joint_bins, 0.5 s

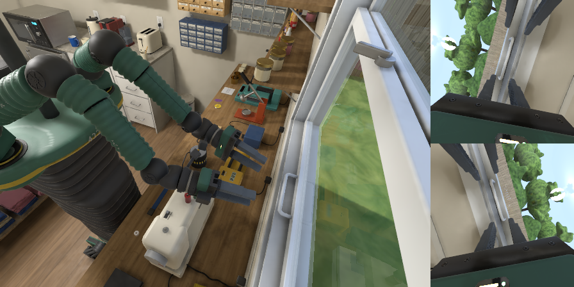R joints -28 55 -24 88 -2 -40 -63, 795 -43 1375, 96 20 -19, 21 -7 98, 32. L joints -26 55 -25 90 -2 -42 -63, 796 87 1374, 97 -15 -19, -20 -5 -98, 32. Torso joints 985. Base. Camera 797 -345 1877, -23 65 -72, 93 37 4

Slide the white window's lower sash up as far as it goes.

131 147 131 121 146 91 102 74 124 149 123 122 150 90 111 74 128 128 128 128
